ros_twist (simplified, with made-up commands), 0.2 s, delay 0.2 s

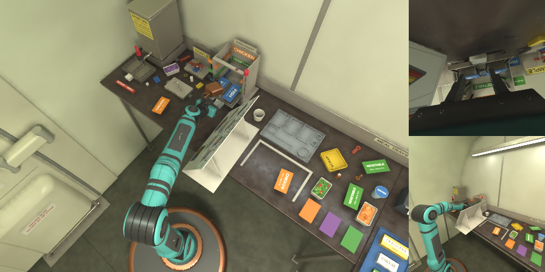R 770 104 953, 87 -18 -45, 20 98 0, 52. Base. Camera 75 -260 2041, 39 27 -88, 46 -88 -6

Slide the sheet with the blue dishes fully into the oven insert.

twist: {linear: {x: 0.011, y: -0.001, z: -0.032}, angular: {x: 0.00, y: 0.00, z: 0.00}}
gripper: {position: 0.052}
cmd_vel: {linear: {x: 0.000, y: 0.000}, angular: {z: 0.00}}
